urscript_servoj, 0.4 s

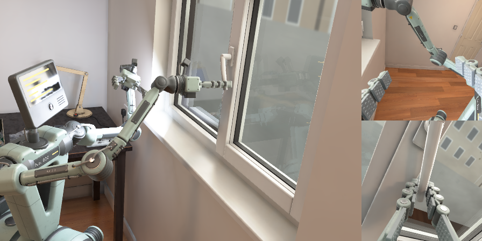R joints 103 -16 -43 56 -152 53 13, 696 272 1355, 81 59 0, 56 -77 32, 16. L joints 51 64 29 120 -53 84 33, 336 244 1259, 50 -86 -15, -74 -51 43, 116. Torso joints 280. Camera 964 -1044 1722, -29 89 -36, 94 34 8
servoj([1.8012, -0.2876, -0.7501, 0.9693, -2.6508, 0.9240, 0.2326]) # right
rq_move(219) # right
servoj([0.8845, 1.1187, 0.5063, 2.1015, -0.9334, 1.4671, 0.5806]) # left
rq_move(0) # left
set_torso([0.280])

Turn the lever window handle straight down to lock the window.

servoj([1.7992, -0.3804, -0.6898, 0.9488, -2.6854, 0.9675, 0.4651]) # right
rq_move(254) # right
